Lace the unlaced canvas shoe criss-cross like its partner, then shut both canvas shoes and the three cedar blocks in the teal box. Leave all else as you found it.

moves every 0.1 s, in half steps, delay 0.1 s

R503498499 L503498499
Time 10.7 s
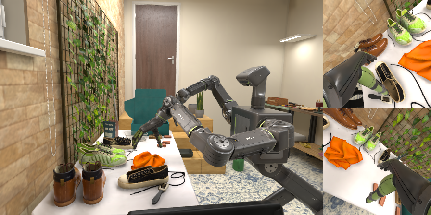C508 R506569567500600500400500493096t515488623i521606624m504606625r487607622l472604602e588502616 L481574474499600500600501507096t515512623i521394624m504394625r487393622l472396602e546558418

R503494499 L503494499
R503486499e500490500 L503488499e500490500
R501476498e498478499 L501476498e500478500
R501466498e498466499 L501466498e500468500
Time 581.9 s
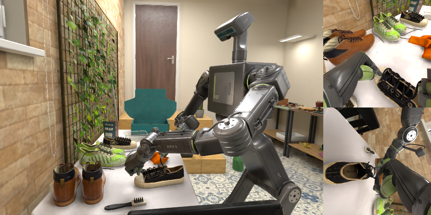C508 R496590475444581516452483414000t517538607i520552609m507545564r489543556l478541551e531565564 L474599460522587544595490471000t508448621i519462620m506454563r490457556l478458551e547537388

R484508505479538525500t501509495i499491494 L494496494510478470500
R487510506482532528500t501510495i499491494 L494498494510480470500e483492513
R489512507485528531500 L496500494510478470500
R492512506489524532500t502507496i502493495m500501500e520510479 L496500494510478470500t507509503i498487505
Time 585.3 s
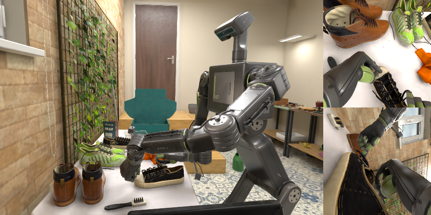C508 R493596479428550548431441457000t516538607i520552609m507544564r489543556l478541551e551576543 L472599458539564566587450496000t509453620i521453625m506456569r490459561l479460555e541536394

R505502498
R508504496
R509506492 Lt502501501
R511508491
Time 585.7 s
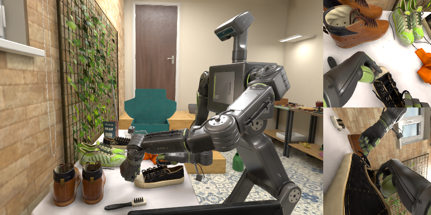C508 R494597478428550548431441457000t516538607i520552609m507544564r489543556l478541551e552576542 L472599458539564566587450496000t509453620i521453625m506456569r490459561l479460555e541536394

R511508491
Li500499500
R503500499
hold
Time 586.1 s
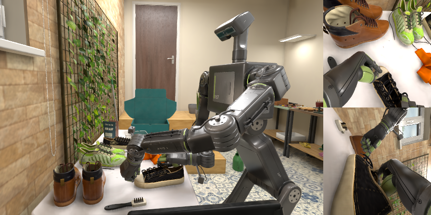C508 R495598476428550548431441457000t516538607i520552609m507544564r489543556l478541551e553576540 L472599458539564566587450496000t510453621i521453624m506456569r490459561l479460555e541536394

hold
hold
hold
hold
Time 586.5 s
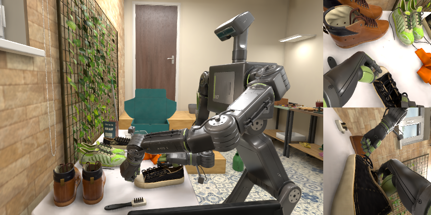C508 R495598476428550548431441457000t516538607i520552609m507544564r489543556l478541551e553576540 L472599458539564566587450496000t510453621i521453624m506456569r490459561l479460555e541536394

Rr500499501l500500501
Rt502502498i500498497m500500503r500498502
Rt501498499i499504499m500500506r500499504l501498505
Rt501495500i498509499m499501507r500498507l501498506
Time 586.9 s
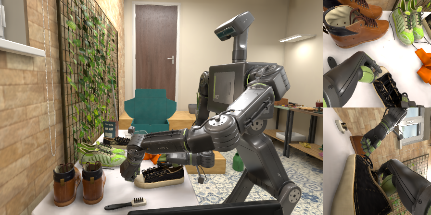C508 R495598476428550547431441457000t516538606i520552608m507544565r490542557l478541552e553576540 L472599458539564566587450496000t510453621i521453624m506456569r490459561l479460555e541536394

Rt501494501i498509500m499500506r500499505l501499503
Rt501495501m500499505r500500502l500500502
Ri500502500r500500502l501500502
Rt500499500
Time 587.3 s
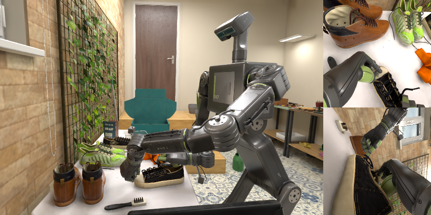C508 R495598476428550548431441457005t517532607i518562608m506544573r490541563l478540557e553576540 L472599458539564566587450496000t510453621i521453624m506456569r490459561l479460555e541536394

Rt500501500r500500502
Rr500500502l500500501
hold
hold
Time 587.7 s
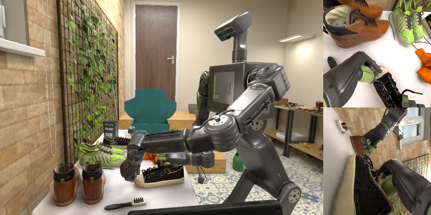C508 R495598476428550548431441457005t517533607i518562608m507543574r490541566l479539559e553576540 L472599458539564566587450496000t510453621i521453624m506456569r490459561l479460555e541536394

hold
hold
hold
hold
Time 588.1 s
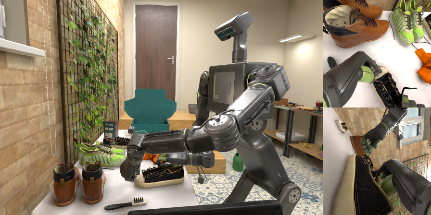C508 R495598476428550548431441457005t517533607i518562608m507543574r490541566l478539559e553576540 L472599458539564566587450496000t510453621i521453624m506456569r490459561l479460555e541536394

hold
Rt501500499
hold
hold
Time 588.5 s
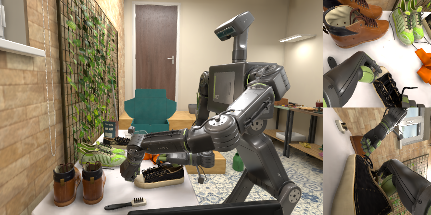C508 R495598476428550548431441457005t517533606i518562608m507543574r490541566l478539559e553576540 L472599458539564566587450496000t510453621i521453624m506456569r490459561l479460555e541536394

hold
hold
hold
hold
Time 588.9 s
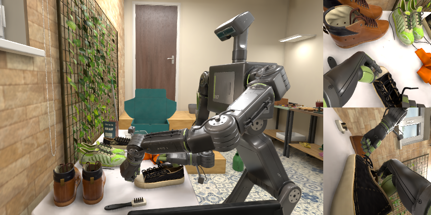C508 R495598476428550548431441457005t518533606i518562608m507543574r490541566l478539559e553576540 L472599458539564566587450496000t510453621i521453624m506456569r490459561l479460555e541536394

hold
hold
R506490506
R513482513501498498500
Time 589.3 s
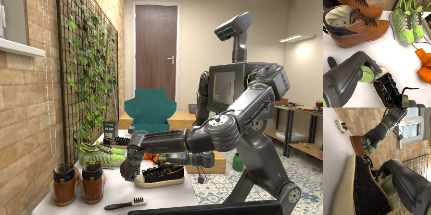C508 R495598476428550548431441457004t518533606i518562608m507543574r490541566l478539559e553576540 L472599458539564566587450496000t510453621i521453624m506456569r490459561l479460555e541536394

R513478517501492492500
R513478519502482482500e489496551
R513476519501470471500
R510472520502460463500
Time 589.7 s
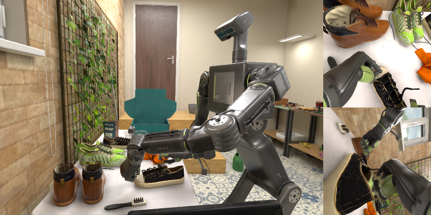C508 R498594479429557541430449450004t518533606i518562608m507543574r490541566l478539559e552576547 L472599458539564566587450496000t510453621i521453624m506456569r490459561l479460555e541536394

R508472520503456459500
R505474516503456459500
R504476514502454456500e442460571
R502480513503452454500e426448570
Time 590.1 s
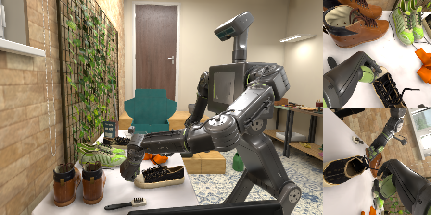C508 R500590482440577521438471428004t518533606i518562608m507543574r490541566l478539559e547571564 L472599458539564565587450496000t510453621i521453624m506456569r490459561l479460555e541536394

R500480513503450453500
R500482513503452453500
R500484513503454454500
R499486510505454455500
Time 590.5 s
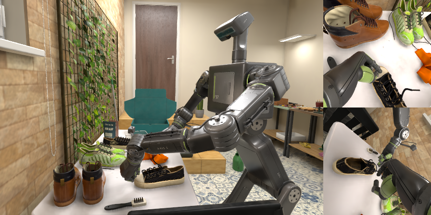C508 R500586484464593505461490408004t518533606i518562608m507543574r490541566l478539559e531559577 L472599458540564565587450497000t510453621i521453624m506456569r490459561l479460555e541536394

R495486509505454455500
R493486508503456453500
R494488506502466463500
R497494501500484481500
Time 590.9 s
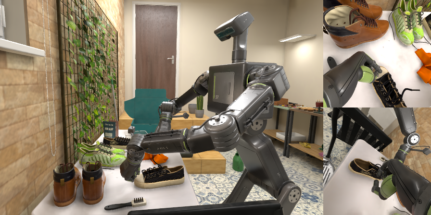C508 R500584486495600500492500400004t518533606i518562608m507543574r490541566l478539559e517544583 L472599458539564565587450497000t510453621i521453624m506456569r490459561l479460555e541536394

hold
R502500501
hold
R493502508500514500500 L502482501496506501500t502503501i500498501
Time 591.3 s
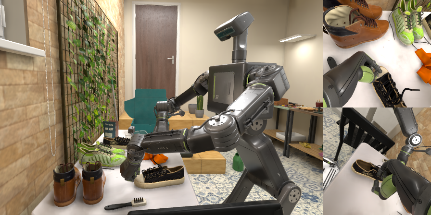C508 R500583486500600500495500400004t518533606i518562608m507543574r490541566l478539559e515541583 L472599458539564565587450497000t510453621i521453624m506456569r490459561l479460555e542536394

R482506523500538500500 L501452503488518504500t502508501i500493502m500500502r500500502l500500502
R473508537500556500500 L503430510482530511500t502514502i500487503m500500505r500499503l500501504
R469508540500562500500 L510430520477536511500t501515502i499485503m500500505r500499503
R470510538500562500500 L520442534475542512500t501510501i498490501r500500502
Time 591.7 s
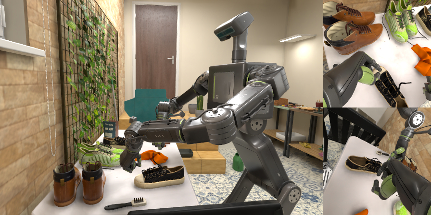C508 R495585492500600500466500406004t518533606i518562608m507543574r490541566l478539559e519541587 L472589459545573552588454488000t511462622i521444627m506456572r490459563l479460558e539530393

R468510538500562500500 L530454548472546514500t501504501
R476506528500550500500 L538460557470550515500t502501501i498499499r500501501l500500501e465454528
R489502513 L539462558470550515500i499500499r500501501e463452534
L537468553472544514500i499501499
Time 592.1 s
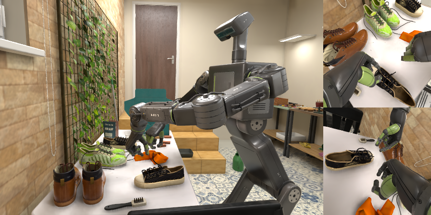C508 R489587499501600500433500426004t518533606i518562608m507543574r490541566l478539559e525544591 L479580468549585518585459467008t512469623i519437627m506456574r490459565l479461559e532521397

L533480541480536510500t501499500i498501499r500500501
R503498497499500502500 L526496528487524506500
R503498497 L518514515t501499501i498500500
L516522508t501499501i498500500
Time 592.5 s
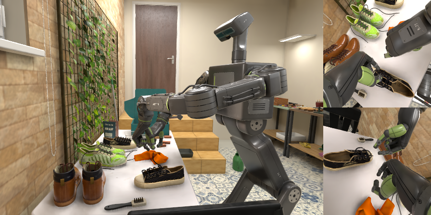C508 R489587499500600499432500426004t518533606i518562608m507543574r490541566l478539559e525544591 L484578475544590495578459454006t513468624i517439626m506456574r490460566l478461560e527515403

L515526505500500500500t502499501i499500500
L511520504t501500500
hold
hold
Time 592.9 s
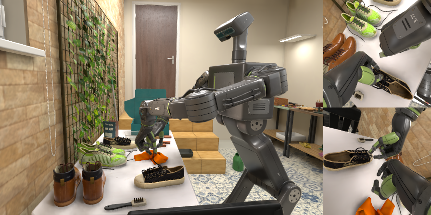C508 R489587499500600499432499426004t518533606i518562608m507543574r490541566l478539559e525544591 L487583476544589495578459453006t515468625i516438626m506456574r490459566l478461560e527518404

hold
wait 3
R503496497 L501498496
hold
hold
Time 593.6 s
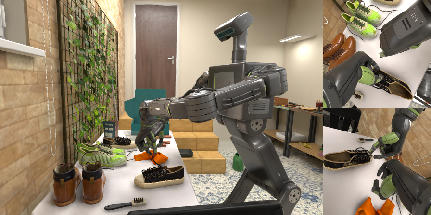C508 R489587499500600499432499426004t518533606i518562608m507543574r490541566l478539559e525544591 L487583476544589495578459454006t515468624i516438626m506456574r490459566l478461560e527518404

R503498499
hold
L504500499
L506506502
L508508503t500495500i500506500
hold
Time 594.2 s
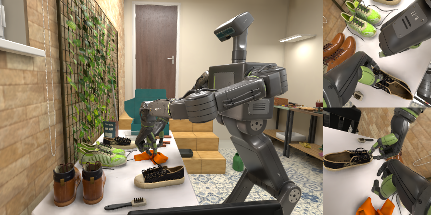C508 R489587499500600499432499426004t518533606i518562608m507543574r490541566l478539559e525544590 L487584476544589495578459454006t515468624i516439626m506456574r490459566l478461560e527518404

Lt500495500i500506500
Lt500495500i501506500
Lt500496500i501506500
Lt500495500
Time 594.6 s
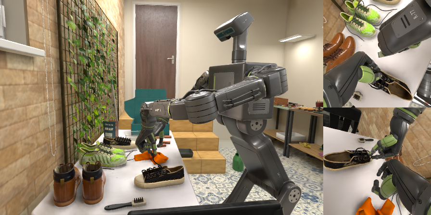C508 R489587499500600499432499426004t518533606i518562608m507543574r490541566l478539559e525544590 L487584477544589495578459453000t515462625i516445626m506456574r490459566l478461560e528519404

Lt501497499i501505499
Lt501491497i501509497m500500498r500500498l500500498
Lt502486494i503515494m500500497r500500497l501500497
Lt502485494i503515494m500500497
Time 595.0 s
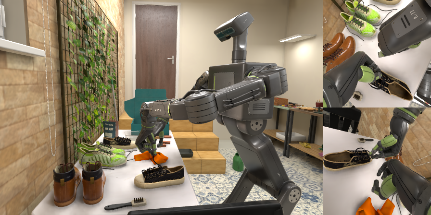C508 R489587499500600499432499426004t518533606i518562608m507543574r490541566l478539559e525544590 L487584477544589495578459453000t515461625i517447626m506456573r490459565l478461559e528519404

Lt502485494i502516494m500500497r500500497l501499497
Lm500500497r500500497
Lm500500497l500500498
Lt505486495m500500497r500500497l500500498
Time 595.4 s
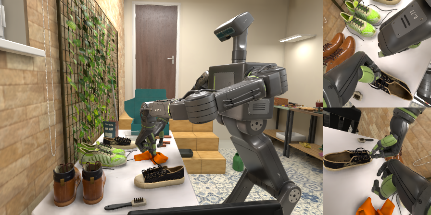C508 R489587499500600499432499426004t518533606i518562608m507543574r490541566l478539559e525544590 L487584477544589495578459454000t513460624i517449626m506456569r490459561l479460555e528519404

hold
R492500506500496494500 L509498499500510506500i502514495m500500497r500499497l500499498
R475500517496488486500 L522498499501526517500
R466498520494482479500 L530498500500538525500m500500497r500499498l500499498
